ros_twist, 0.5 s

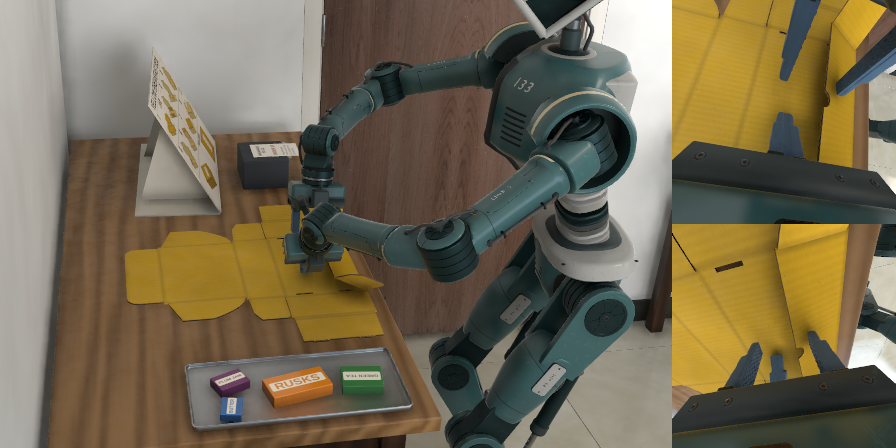R 486 -39 45, 4 23 -97, -98 -17 -8, 64. L 502 23 18, 11 -61 -78, -99 -16 -1, 0. Base. Camera 577 1699 976, -7 -89 -46, -100 6 4

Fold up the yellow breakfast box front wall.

right_twist: {linear: {x: -0.021, y: -0.004, z: 0.046}, angular: {x: -0.01, y: 0.03, z: 0.00}}
right_gripper: {position: 0.065}
left_twist: {linear: {x: 0.000, y: 0.000, z: 0.000}, angular: {x: 0.00, y: 0.00, z: 0.00}}
left_gripper: {position: 0.000}
cmd_vel: {linear: {x: 0.000, y: 0.000}, angular: {z: 0.000}}
